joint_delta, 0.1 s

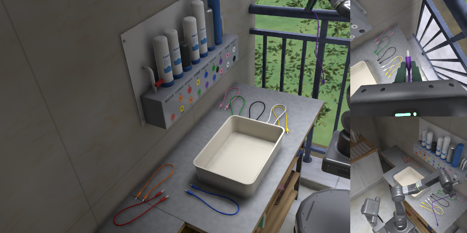R joints 33 11 44 3 101 -6, 404 -291 1373, 36 -18 -92, -44 -90 0, 12. Torso joints 403. Base. Camera -15 1428 1992, 51 -64 -58, -83 -54 -13

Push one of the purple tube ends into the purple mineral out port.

R470491522500485483488 B500500500
